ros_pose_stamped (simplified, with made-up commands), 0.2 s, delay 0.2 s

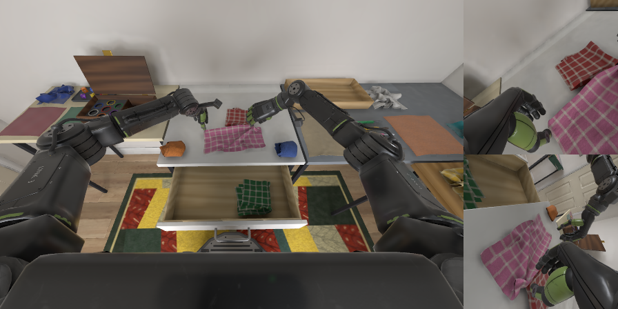R 625 -116 858, 42 13 -90, -29 96 0, 26, tips 15 26 124, 21 68 126, 4 67 125, -13 68 121, -27 70 109. L 618 124 856, -2 -5 -100, -100 0 2, 27, tips 15 -26 124, 21 -68 125, 4 -68 125, -12 -68 121, -27 -70 109. Base. Head 0 55. Camera 97 0 1362, 57 0 -82, 0 -100 0
right_pose: {position: {x: 0.6251, y: -0.1159, z: 0.8584}, orientation: {x: -0.143, y: 0.964, z: 0.033, w: 0.223}}
right_gripper: {position: 0.0265}
right_thumb: {thumb_x: 0.0150, thumb_y: 0.0259, thumb_z: 0.1243}
right_index: {index_x: 0.0206, index_y: 0.0676, index_z: 0.1256}
right_middle: {middle_x: 0.0038, middle_y: 0.0671, middle_z: 0.1252}
right_ring: {ring_x: -0.0129, ring_y: 0.0683, ring_z: 0.1212}
right_little: {little_x: -0.0275, little_y: 0.0698, little_z: 0.1090}
left_pose: {position: {x: 0.6176, y: 0.1235, z: 0.8558}, orientation: {x: 0.708, y: -0.706, z: 0.011, w: 0.026}}
left_gripper: {position: 0.0269}
left_thumb: {thumb_x: 0.0150, thumb_y: -0.0257, thumb_z: 0.1241}
left_index: {index_x: 0.0209, index_y: -0.0677, index_z: 0.1252}
left_middle: {middle_x: 0.0038, middle_y: -0.0676, middle_z: 0.1255}
left_ring: {ring_x: -0.0124, ring_y: -0.0676, ring_z: 0.1214}
left_little: {little_x: -0.0271, little_y: -0.0698, little_z: 0.1088}
base: {forward: 0.0000, left: 0.0000, turn_left: 0.000}
head: {pan: -0.002, tilt: 0.961}

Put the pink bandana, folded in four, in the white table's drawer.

right_pose: {position: {x: 0.6227, y: -0.1144, z: 0.8631}, orientation: {x: -0.135, y: 0.965, z: 0.031, w: 0.224}}
right_gripper: {position: 0.0263}
right_thumb: {thumb_x: 0.0150, thumb_y: 0.0260, thumb_z: 0.1243}
right_middle: {middle_x: 0.0038, middle_y: 0.0672, middle_z: 0.1252}
right_ring: {ring_x: -0.0129, ring_y: 0.0684, ring_z: 0.1211}
right_little: {little_x: -0.0279, little_y: 0.0698, little_z: 0.1089}
left_pose: {position: {x: 0.6160, y: 0.1238, z: 0.8609}, orientation: {x: 0.708, y: -0.706, z: 0.010, w: 0.027}}
left_gripper: {position: 0.0270}
left_thumb: {thumb_x: 0.0150, thumb_y: -0.0258, thumb_z: 0.1241}
left_index: {index_x: 0.0208, index_y: -0.0683, index_z: 0.1247}
left_ring: {ring_x: -0.0129, ring_y: -0.0675, ring_z: 0.1211}
left_little: {little_x: -0.0270, little_y: -0.0699, little_z: 0.1088}
head: {pan: -0.004, tilt: 0.961}
